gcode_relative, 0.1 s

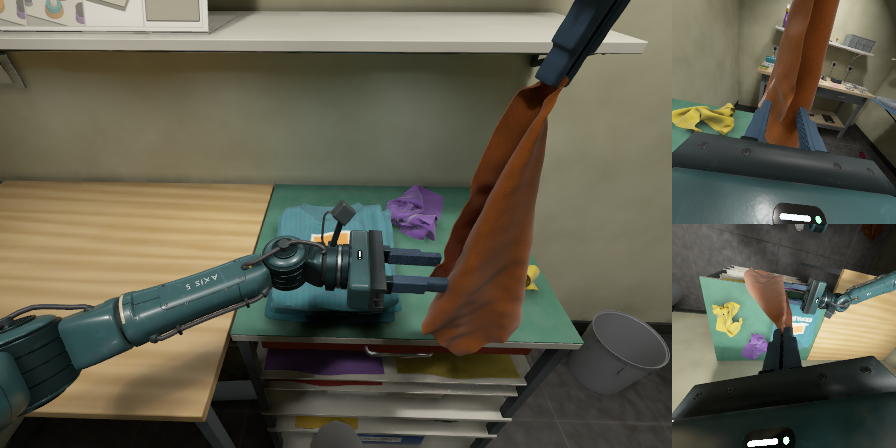R 418 -192 1313, 7 19 -98, -38 91 15, 2. L 424 -138 1047, -5 -100 -3, -100 5 0, 36. Base. Head 0 40. Camera 114 0 1393, 77 0 -64, 0 -100 0

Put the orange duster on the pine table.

T1 G91 G1 X0.0 Y0.0 Z0.0 A0.0 B0.0 C0.0 S0.0
T2 G91 G1 X0.5 Y-0.5 Z0.0 A0.0 B0.0 C0.0 S34.9
